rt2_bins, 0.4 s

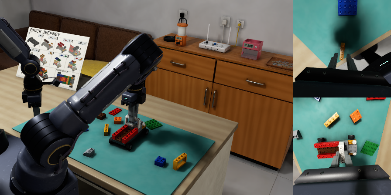R 521 -154 96, -2 0 -100, 100 6 -2, 15. L 312 171 79, 1 0 -100, -65 -76 0, 28. Base. Camera -393 -779 719, 77 47 -43, 54 -84 5

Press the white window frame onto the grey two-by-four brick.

0 128 128 135 128 129 128 187 128 128 128 128 128 128 189 128 128 128
